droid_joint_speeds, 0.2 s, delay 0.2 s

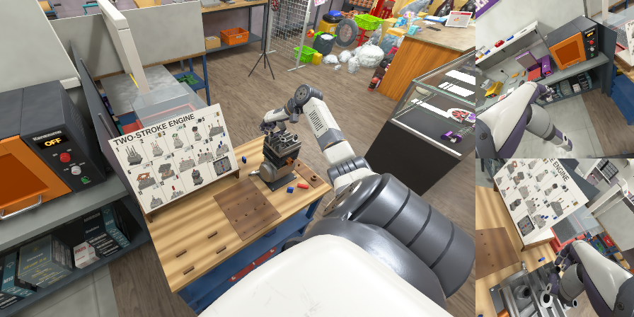R joints 14 48 22 65 66 -79 -55, 490 -616 240, -1 0 -100, 93 37 -1, 10, tips 17 29 106, 17 64 108, 7 44 74, -10 40 66, -21 39 60. L joints -13 67 52 118 85 -95 16, 395 466 515, 0 -17 -98, -100 -1 0, 96, tips 15 12 123, 21 -106 124, 4 -106 125, -13 -107 122, -28 -104 102. Torso joints 905. Base. Head -44 47. Camera 107 -56 816, 49 -48 -73, -70 -72 0

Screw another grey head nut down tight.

[0.78, 0.00, -0.55, -0.86, -0.13, -0.43, -1.10, 0.90, 0.000, 0.000, 0.000, 0.000, 0.000, 0.000, 0.000, 0.000, 0.000, 0.000, 0.000, 0.000, 0.000, 0.000, 0.000, 0.00, -0.01, 0.01, 0.01, 0.00, -0.01, 0.00, 0.00, 0.000, 0.000, 0.000, 0.000, 0.000, 0.000, 0.000, 0.000, 0.000, 0.000, 0.000, 0.000, 0.000, 0.000, 0.000, 0.000, 0.000, 0.000, 0.00, 0.00, 0.00]
